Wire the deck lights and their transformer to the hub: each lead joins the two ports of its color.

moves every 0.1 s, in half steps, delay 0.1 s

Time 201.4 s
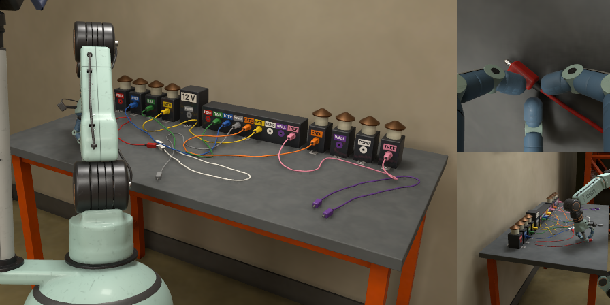C522 R394642614507588453488547587017t500484633i514508633m485508633e415555568

R500516500
Rt500503501i495498500m505498500
Rt500503502
Rt500502502i495497500m505497500
R500512502t500502502i495497500m500500499
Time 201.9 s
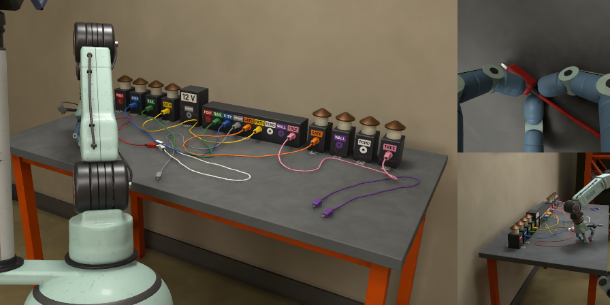C522 R394643614507588453488547587011t500483631i510506633m489507633e415555569

Rm500500499
Ri495497499
Rt500499501i498499498m503498499
Rt500502499i494497495m506496496
Rt500505498i491495493m509495494
Rt500506498i490495492m509495493
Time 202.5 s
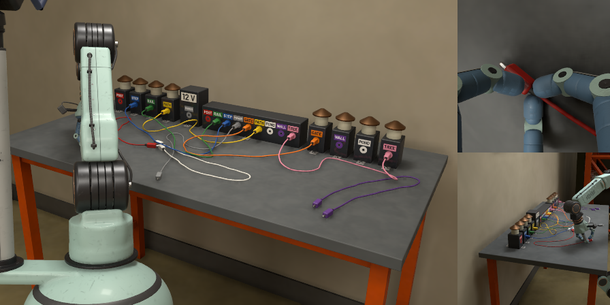C522 R394643614507588453488547587010t500482630i508504633m489505632e415555569

R502508500m509496494
R502500500i490496493
R500492500
R500484498
R500478500t500502501i490496493m509496494
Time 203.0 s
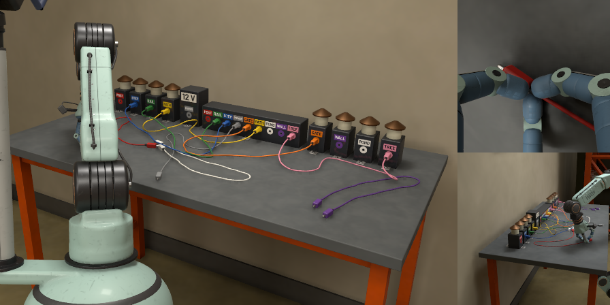C522 R394642614507588453488547587005t500487628i507502632m490504632e415554568

R500474500t500502501
R500472500t500502501m510497494
R500468500t500502500i489497493
R500468500m510497494
R500482500t500502499i489497493
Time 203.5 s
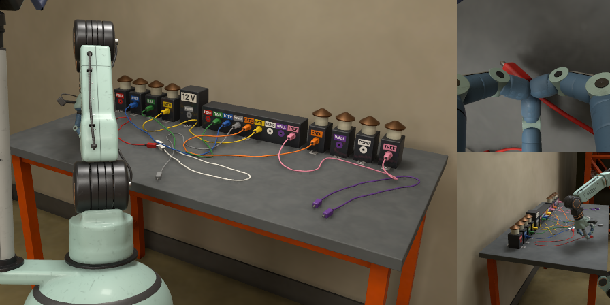C522 R394635614507588454488547587002t500489629i507500632m491503631e416552566

R500494500t500503499
hold
Rm511497494
R500498502500498500500t500504498i486495490m513495492
R497486508506492503500t500509494i480492483m519492485
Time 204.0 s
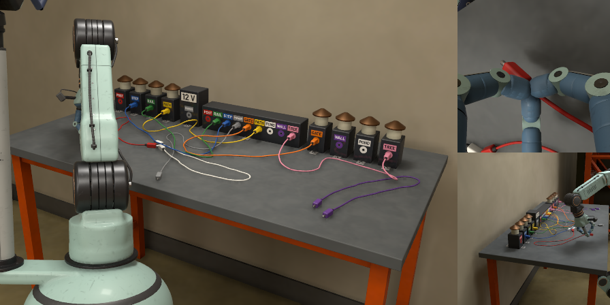C522 R394633614507588454488547587002t500489630i507500633m491502632e416552566

R496472517515486506500t500512492i477490479m522490481
R495462525521480508500i477490478m522490480
R492460535525474507500t500513491i476490477
R491464547527466507500m523490479
R492470555527460507500
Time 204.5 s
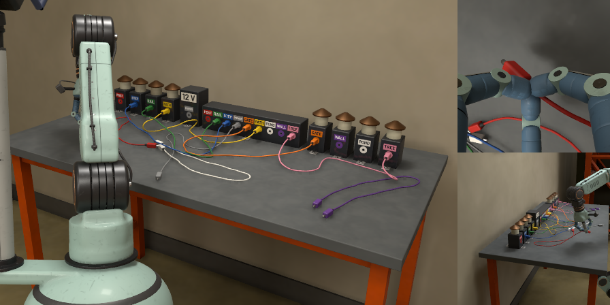C522 R392625621509595470469531590001t500490630i507500634m492502633e416549561

R493476559527458505500
R493484559526456501500t500513490i475489476
R493488559524452499500
R492492557522452496500m523490478
R494496557521452494500t500514490
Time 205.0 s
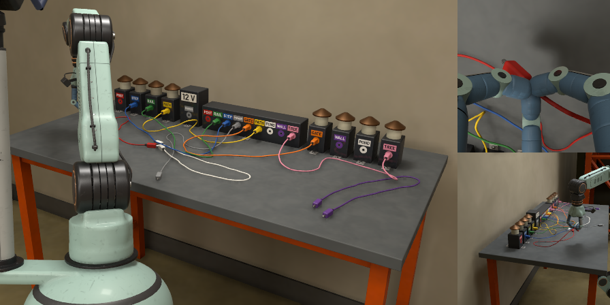C522 R390620638513599497433511574001t500490631i507500634m492502633e415549561

R494498557519450492500
R494500555517450490500
R494504553515450486500m523489477
R494506553514452484500
R494506553514452484500
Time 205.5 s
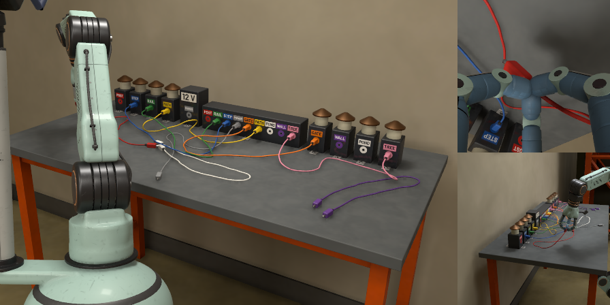C522 R389620654518596520408510537001t500490631i507501634m492502634e412551564

R496508553512450483500
R496510553512452481500
R496512555512454479500i474489475
R496514555509454477500
R496516555509454475500
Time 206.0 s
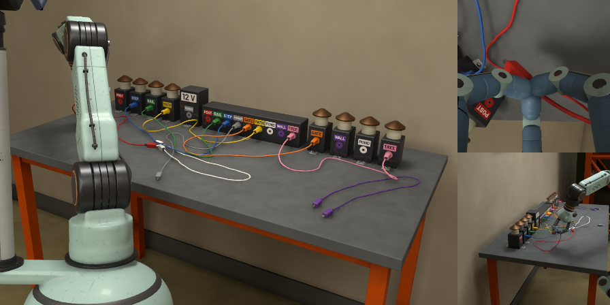C522 R388622669522590539403525495001t500490631i507500634m492502634e409556568

R498520557507454475500
R499520559507456475500
R499524561507458473500
R501528562507458471500
R503530564507462473500
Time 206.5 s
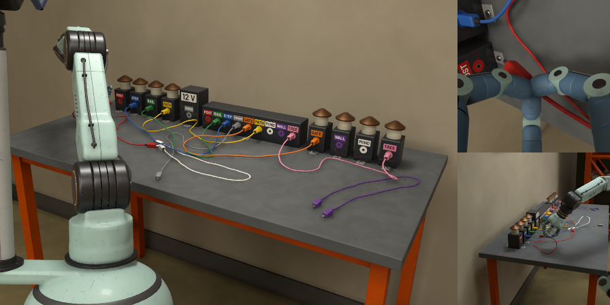C522 R387628686523581553422549460001t500490631i507500634m492502634e407564575

R505530562507468477500
R508528555508474479500
R511522547507484487500
R512516535505494493500
R508508519
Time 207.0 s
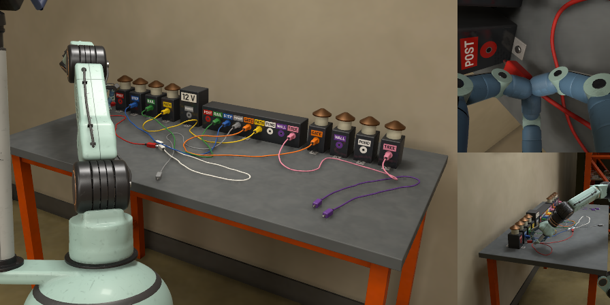C522 R389635701524574563444563447001t500490631i507500634m492502634e405573583

hold
hold
R500500500
hold
hold
hold
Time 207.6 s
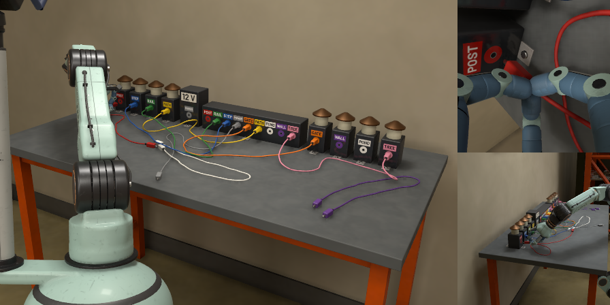C522 R390635702524573564444564448001t500490631i507500634m492502634e405574583

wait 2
Rm524489477
hold
R502498502506504497500t500514489
R502496504509506495500
R502496504511506493500i474488475
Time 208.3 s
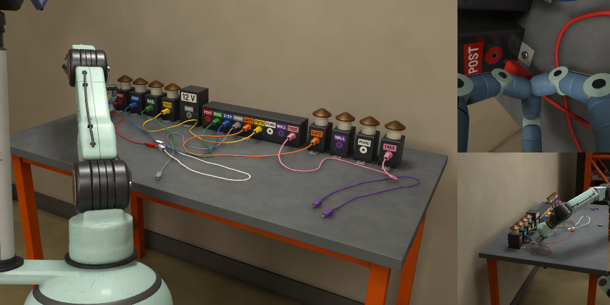C522 R390635703526571565444566450000t500490631i507500635m492502634e405574583

R502498504509506493500
R503498506506504497500
R503500510
R505500509
R505500509
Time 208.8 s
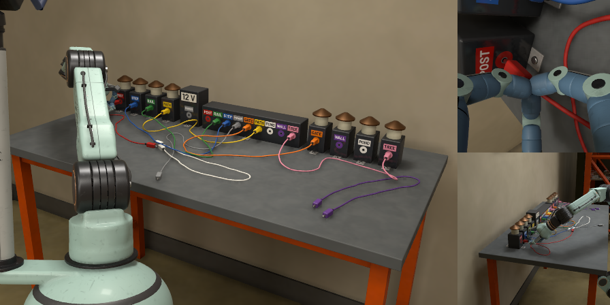C522 R391634705531566568444571456000t500490632i507500635m492502634e404576584

R507500511
R510500513i474488474
R510500513
R510500513
R512502515
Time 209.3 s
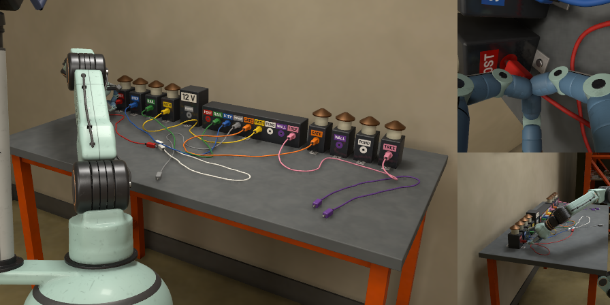C522 R392634706531567568445571456000t500490632i507501635m492502634e404578585

R512502515
Rt500514489
R509500511i473487474
R506500503
R502500498
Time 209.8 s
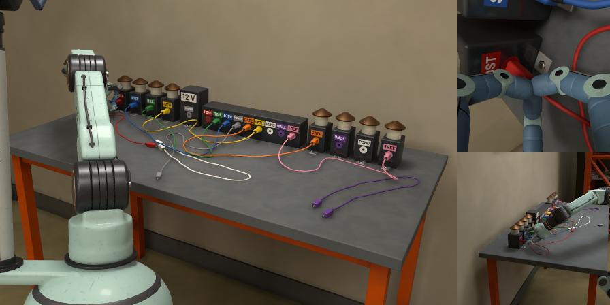C522 R392634707531567568445571456000t500491632i507501635m492503634e404578585

R502500496m524488476
R502500496t500514488
hold
hold
Rt500514488
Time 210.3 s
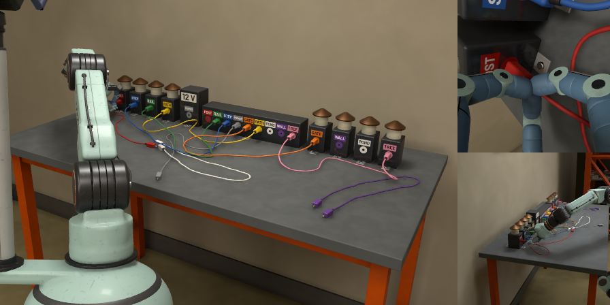C522 R392634707531566568445571456000t500491632i507501635m492502635e404577585

R500498498t500509492i482492482m517492483
Rt500499498i497501493m503500494
Rt500493500i507507497m494506498
Rt500493501i508508498m493507499
Ri509508500m492507500
Ri504503501m496502501
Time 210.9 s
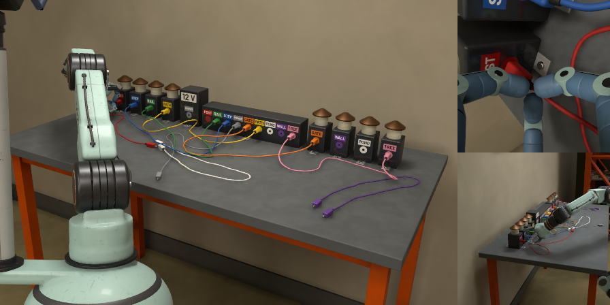C522 R392634706531566568445571456013t500484632i512507632m488507632e404577585

Rm499500500
hold
hold
R498484482498498500500
R500468460496500500500
R507460437492506505500
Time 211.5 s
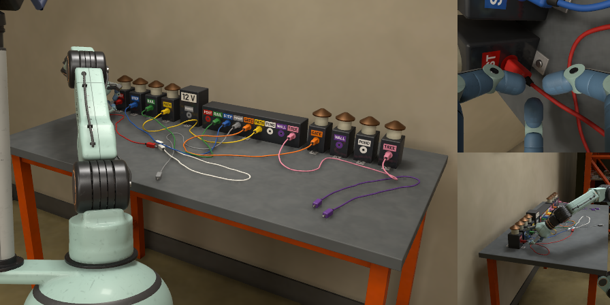C522 R392631702531567568445570455018t500483633i515509633m485508632e405572582

R517466420489516507500i499500500
R528470406487526512500
R537474395485534514500
R542478395483540514500
R545482396481544514500
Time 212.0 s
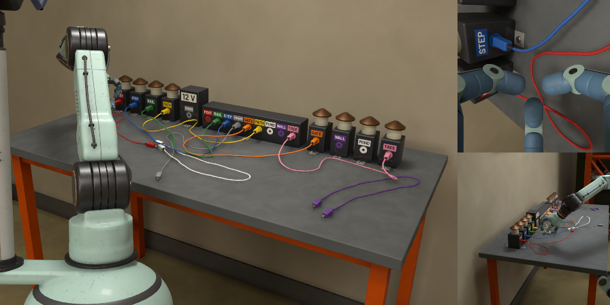C522 R400624677537577551428559464018t500483633i514509633m485508632e411555568

R547486398481548514500
R549488400483550512500
R549488402483550510500
R551488400483550508500
R551490400481550506500
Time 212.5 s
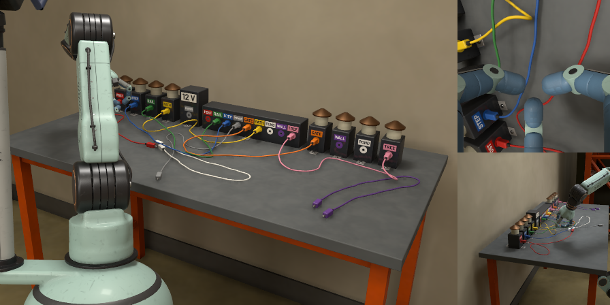C522 R414621649544587521412547492017t500483633i514509633m485508632e417547558

R551490402480548504500
R548490410484540502500
R543492421486532500500
R535494434488524499500
R525496451490516499500
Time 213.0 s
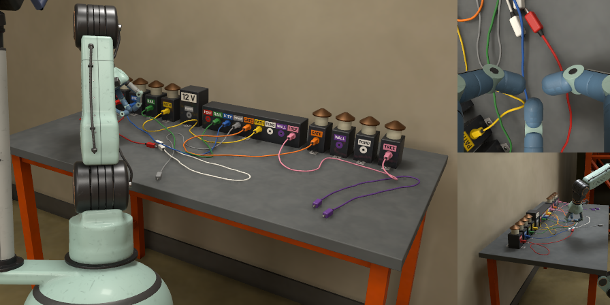C522 R426618625545589495412546515017t500483633i514509633m485508632e422541549

R515498472494508499500
R505500491
hold
hold
R508510517500506500500
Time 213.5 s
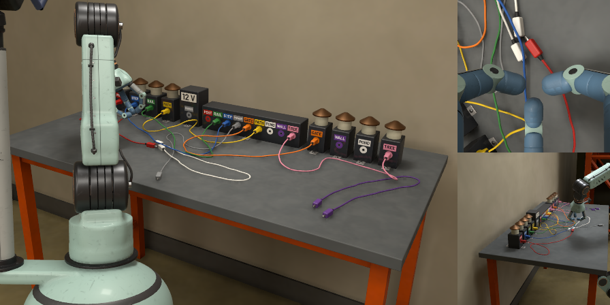C522 R428618621546588491413547517017t500483633i514509633m485508632e423541548

R516518532504512502500
R516518532511522511500
R512510521520532520500
R512508515525542525500
R512508515527548527500
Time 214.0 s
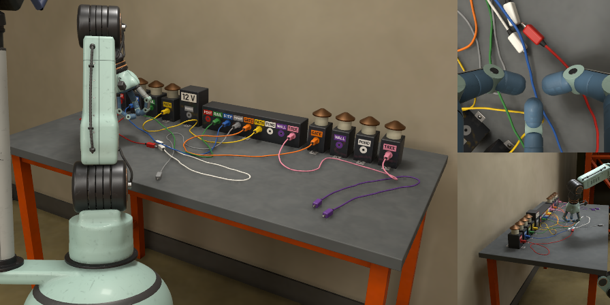C522 R431622628532594492416532543017t500483633i514509633m485508632e425542551

R512506515527552529500
R509506511525552529500
R509508509525554527500
R509508511523556528500
R509508511521556528500
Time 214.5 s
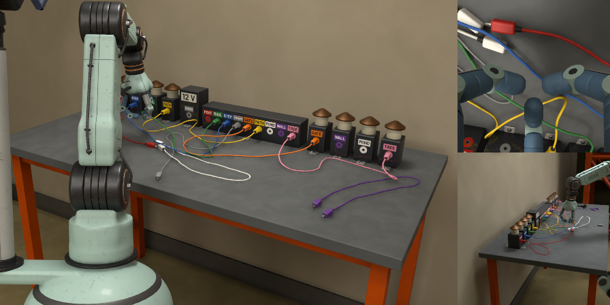C522 R432624632505600506445498583017t500483633i514509633m485508632e428539545

R507508509519554528500
R507508507517554528500
R507508509517556528500
R507508511515558528500
R507510509513558529500
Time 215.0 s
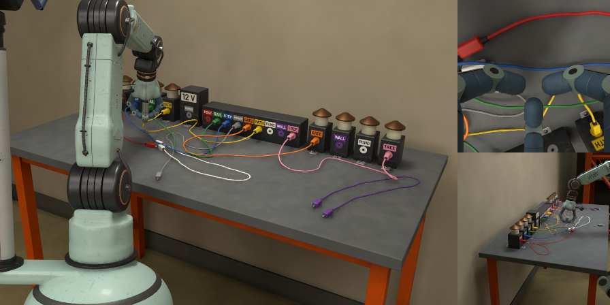C522 R434627635487596525499475597017t500483633i514509633m485508632e430537540

R507512509511556529500
R507514509511556527500
R507514507509550525500
R505514506504542522500
R503518506502530516500
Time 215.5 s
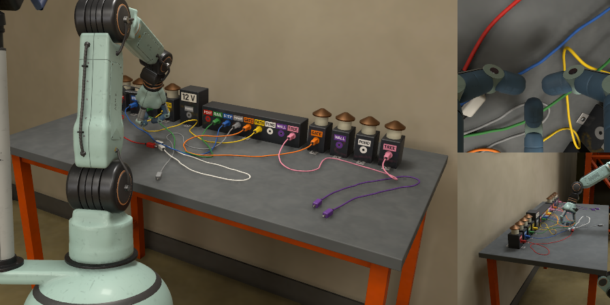C522 R435630638480589540550474583017t500483633i514509633m485508632e430536538

R501520506501520510500
R500512502501510506500
R500504500
R500500500500500500500
R500500500
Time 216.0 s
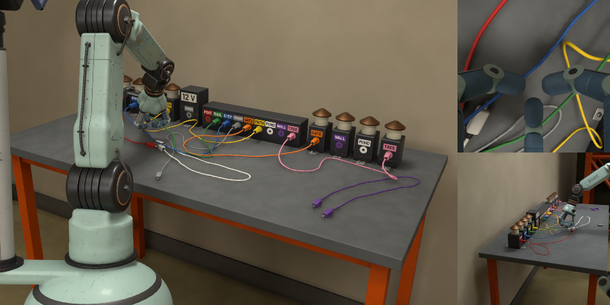C522 R435633639479588543559476577017t500483633i514509633m485508632e430537539

hold
R500502500
R499516508
R496530515
R496536515
R497534508
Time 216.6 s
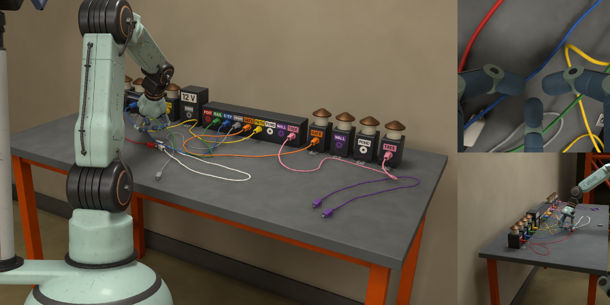C522 R435638641479588542559477577017t500483633i514509633m485508632e431538543

R500528504
R500526500
R500520500
R500512500
R500506500
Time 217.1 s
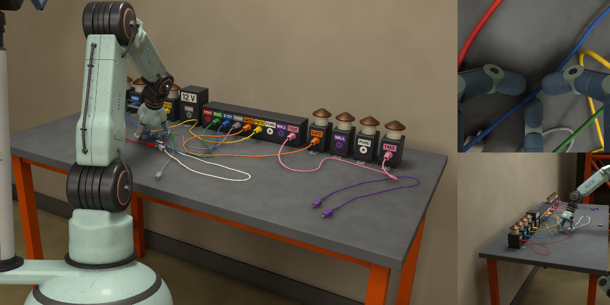C522 R434644642479588543559476577017t500484632i514509633m486509632e431540546

R500506500
Rt500504501i496497500m503498501
hold
Rt500504501i496497500m503497501
Rt500504501i495497500m503497501
Rt500504501m503497501
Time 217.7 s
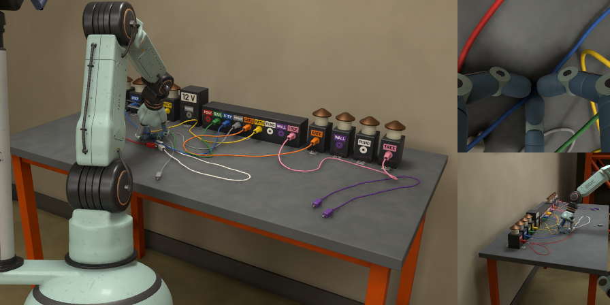C522 R435644641480588542559476577006t500490632i510505633m490507632e431540546

Rt500504501i495497500m503497501
Rt500505500i495497499m504497500
R500504502498500500500t500505500i494497499m504496500
Rt500500499i493496498m500499499
Rt500503497i494497495m503496497
Rt500506495i491495492m507494494
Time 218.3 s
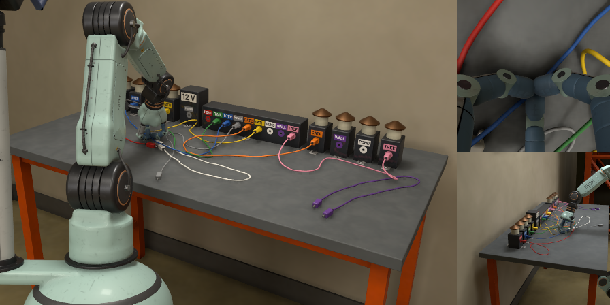C522 R435644641480588542559477577000t500492633i506503636m492506633e431540546

Rt500509494i488494489m511493492
R500502500t500509495
R500496500500500500500
R500488500
R500482500t500507495i491494492m509493493
R500480500t500505497i494496495m506494496
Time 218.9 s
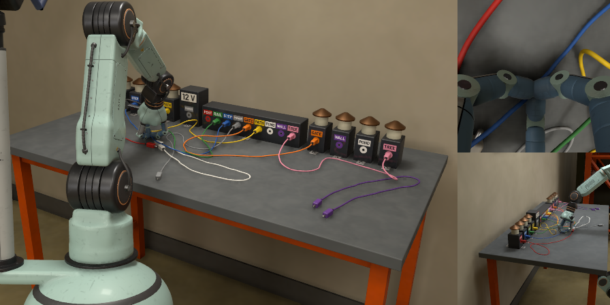C522 R435642642480588542559477577000t500494633i504504634m493506633e431539545

R500476500i495496496m505495496
R500474500
R500476500t500505497
R500480500
R500488500
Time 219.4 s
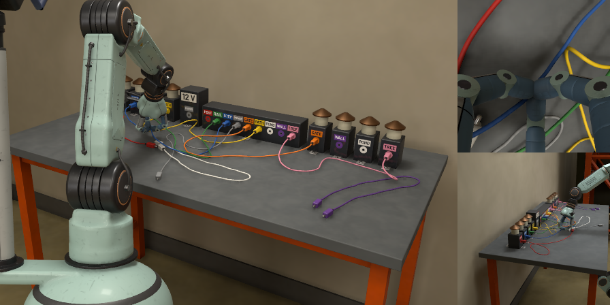C522 R435636642480588542559477577000t500493633i504503634m493506633e431538542

hold
hold
hold
hold
hold
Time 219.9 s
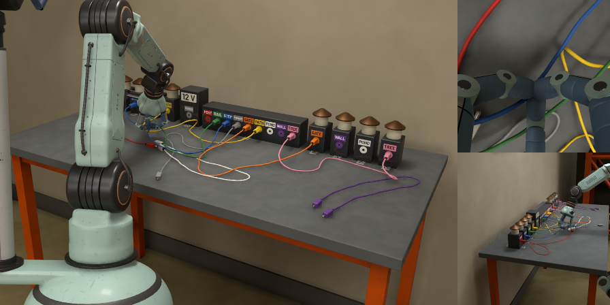C522 R435635642480588542559477577000t500493633i504503634m493506633e431538542

R500484500
R498466502
R496452504500498500500
R495446509500494500500
R488444519500482500500
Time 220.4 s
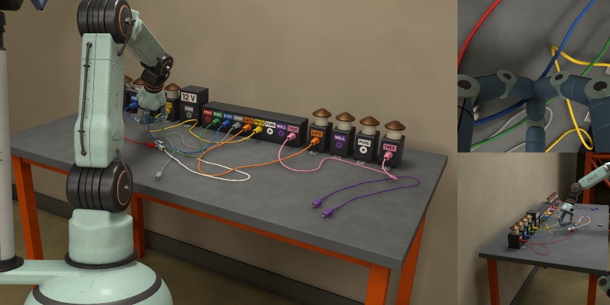C522 R434627642479588542558477578000t500493633i504503634m493506633e430537539

R481448530500470500500
R471468546500462500500
R462490555500458500500
R458510557500462502500i494496494m506494495
R456520555500468502500i495496495m505495496
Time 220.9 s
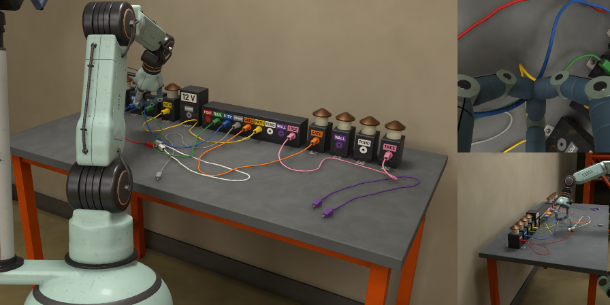C522 R426619653468589533531477592000t500493633i504503634m493506633e432543552

R458530555500474500500m506494496
R459538551502478500500m505495496
R466542542502484502500
R473540531500488502500
R482534522500492500500
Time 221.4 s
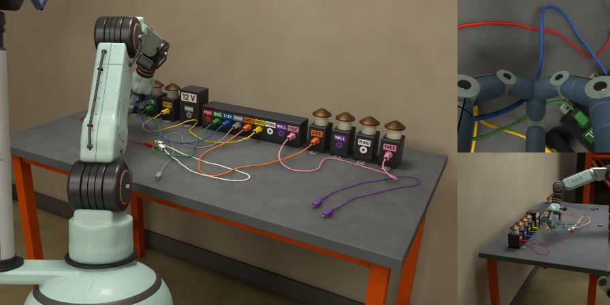C522 R416628665461589526511477597000t500493633i504503634m493506633e432553567

R488528515
R493522507
R496516502
R500508500t500501498i499498497m502496497
Rt500495499i505502498m497499499
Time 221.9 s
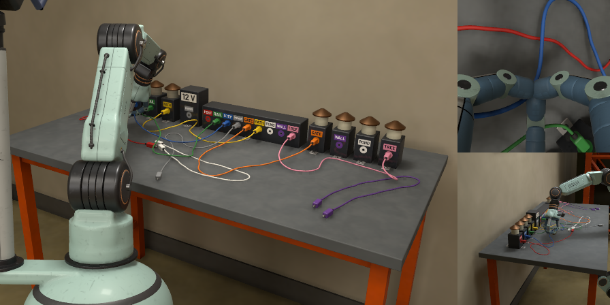C522 R413634668461589525509477597000t500493633i504503634m493506633e431555570

Rt500491500i509504499m493502500
Rt500492500i508504500m493503500
hold
Ri503502500
hold
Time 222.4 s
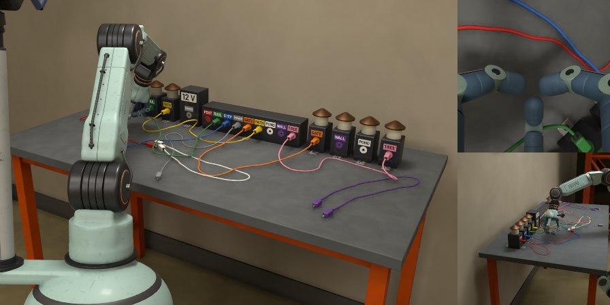C522 R413634668461589525509477597016t500484633i513508633m486508633e432555570

R500496500t500495500i505503500m496502500
R506480497t500494500i506503500m494503500
R509460495
R511452493
R509456493i501501500
